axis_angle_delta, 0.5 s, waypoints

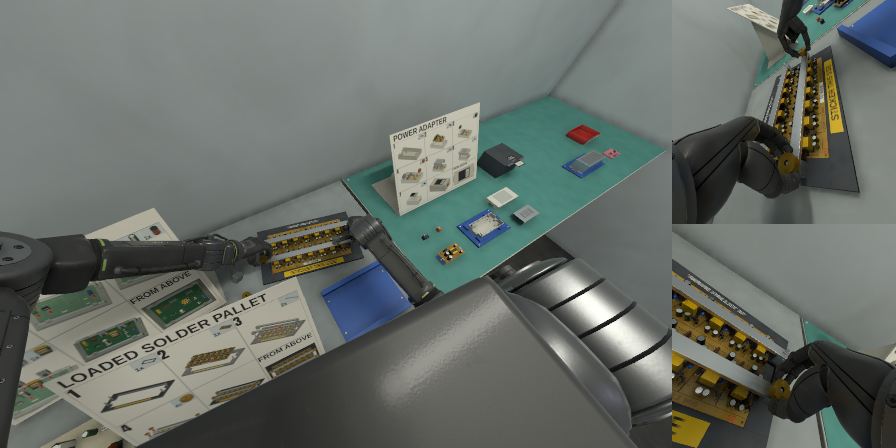R 460 -239 847, 0 0 -100, 95 -32 0, 23, tips 10 20 104, 21 53 105, 4 58 106, -8 34 48, -18 35 43. L 495 61 848, 0 0 -100, -47 88 0, 24, tips 13 -21 104, 20 -58 105, 6 -59 106, -9 -36 47, -18 -35 43. Base. Camera 120 -29 1499, 52 -23 -83, -40 -92 0

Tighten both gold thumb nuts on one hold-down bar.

right position: -0.3 -0.1 0.0; rotation: 0.00 0.00 1.00 55.8; gripper: 3.5; thumb: 0.2 -0.5 0.0; index: -0.1 1.0 0.1; middle: 0.1 0.5 0.0; ring: 0.0 -0.1 0.5; little: 0.0 -0.1 0.4
left position: -0.3 -0.1 0.0; rotation: 0.00 0.00 1.00 58.9; gripper: 3.4; thumb: 0.0 0.4 0.0; index: 0.0 -0.5 0.0; middle: 0.0 -0.5 -0.1; ring: 0.0 0.2 0.5; little: 0.1 0.3 0.6
base: 0.0 0.0 0.0
